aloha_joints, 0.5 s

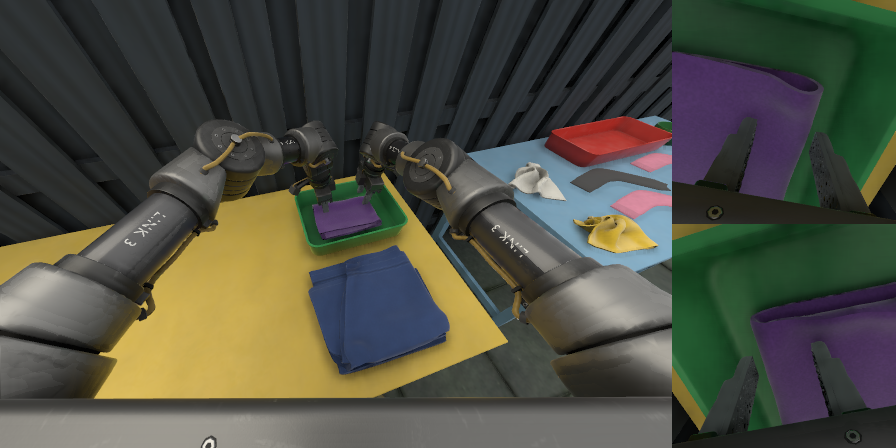R joints 88 -9 -145 24 -42 46 43, 737 -100 859, 13 15 -98, -95 -28 -17, 45. L joints 92 -9 -126 42 -56 20 75, 696 41 859, 20 -5 -98, 95 27 18, 45. Torso joints 725. Base. Camera 128 0 1417, 65 0 -76, 0 -100 0
[1.600, -0.154, -2.202, 0.725, -0.972, 0.342, 1.313, 0.41, 1.543, -0.156, -2.528, 0.423, -0.729, 0.802, 0.753, 0.41, 0.725, 0.000, 0.000, 0.000]

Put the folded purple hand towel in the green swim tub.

[1.738, -0.065, -2.105, 0.947, -1.062, 0.253, 1.366, 0.41, 1.710, -0.037, -2.315, 0.689, -0.866, 0.601, 0.696, 0.41, 0.725, 0.000, 0.000, 0.000]
